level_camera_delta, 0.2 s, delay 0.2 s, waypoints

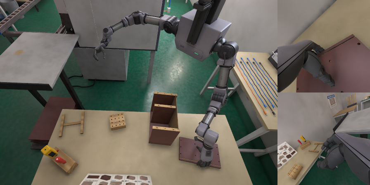R -308 795 983, 27 50 -83, -95 0 -31, 42, tips 15 18 125, 23 76 126, 5 76 125, -13 76 122, -34 76 109. L 466 1065 252, 1 98 19, 8 -19 98, 96, tips 15 12 123, 26 -104 125, 5 -106 125, -16 -107 122, -40 -102 103. Base. Camera 1855, 3 79 61, 100 -3 0

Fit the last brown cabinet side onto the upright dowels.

R500500501500500500501t500500500i500499500m500501500r500500500l500500500 L505502543502495500500t500500500i500500499m500500499r500503501l500500500 B500500500
